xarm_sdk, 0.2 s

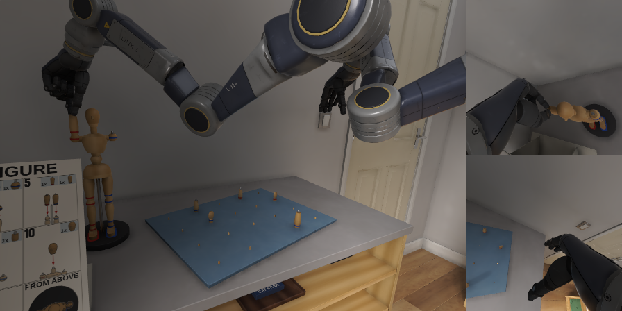R 507 -64 368, 0 0 -100, 100 0 0, 96, tips 15 -12 123, 21 106 124, 4 106 125, -13 107 122, -28 104 102. L 435 675 350, -8 8 -99, -69 -72 0, 0, tips 15 -37 124, 17 -54 125, 6 -44 67, -9 -40 59, -21 -40 54. Base. Camera -250 414 394, 95 -20 -22, -19 -98 4
right.set_servo_cartesian([507.0, -63.8, 368.5, -179.9, 0.1, 90.0])
right.set_gripper_position(850)
right.move_thumb(14.9, -12.0, 123.1)
right.move_index(21.1, 105.6, 124.2)
right.move_middle(3.9, 106.3, 125.3)
right.move_ring(-12.6, 106.7, 121.6)
right.move_little(-28.2, 104.4, 102.2)
left.set_servo_cartesian([435.2, 675.2, 350.0, -179.8, 6.3, -43.7])
left.set_gripper_position(0)
left.move_thumb(14.5, -37.4, 123.6)
left.move_index(16.5, -54.1, 124.8)
left.move_middle(6.4, -44.1, 67.0)
left.move_ring(-9.4, -40.0, 59.1)
left.move_little(-21.5, -40.4, 53.6)
base.move(0.0, 0.0, 0.0)

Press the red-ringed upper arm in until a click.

right.set_servo_cartesian([507.4, -63.2, 368.7, -179.9, 0.1, 90.0])
left.set_servo_cartesian([436.3, 673.7, 357.2, -180.0, 6.3, -43.7])
left.move_thumb(14.4, -36.5, 123.4)
left.move_index(16.5, -56.5, 124.4)
left.move_middle(6.4, -44.1, 67.1)
left.move_ring(-9.5, -40.0, 59.1)
left.move_little(-21.3, -40.4, 53.6)
base.move(0.1, 0.1, 0.0)
